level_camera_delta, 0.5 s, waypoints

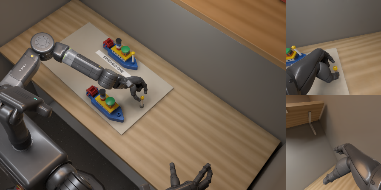R 184 1000 356, 29 33 90, 92 -34 -17, 96, tips 15 -12 123, 21 106 124, 4 106 125, -13 107 122, -28 104 102. L 39 1295 809, 41 87 -29, -58 0 -82, 21, tips 15 -21 124, 15 -72 125, 6 -44 74, -10 -41 66, -21 -40 59. Base. Camera 1405, 3 85 53, 100 -3 0

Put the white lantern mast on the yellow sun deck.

R500500500500500500500 L501511500500500500484t500492500i500512500m500500500r500500500l500500499 B500500500
